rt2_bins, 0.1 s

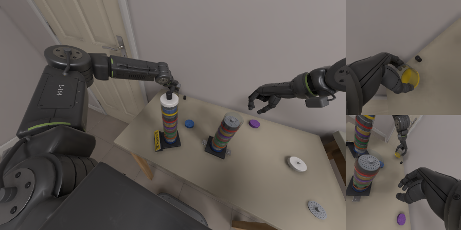R 503 -100 201, -1 0 -100, 50 87 0, 14, tips 13 26 105, 20 52 106, 5 53 105, -9 34 55, -18 33 50. L 610 268 59, 0 0 -100, -100 -1 0, 48, tips 13 -10 104, 20 -71 105, 4 -71 105, -8 -34 48, -18 -34 43. Base. Camera 124 36 488, 59 29 -75, 44 -90 0

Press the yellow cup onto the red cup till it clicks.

0 128 128 128 128 128 128 210 128 128 128 128 128 128 128 128 128 128 128 128 128 128 128 120 116 140 128 128 128 150 128 128 128 128 128 128 128 128 128 128 128 128 128 128 128 128 128 128
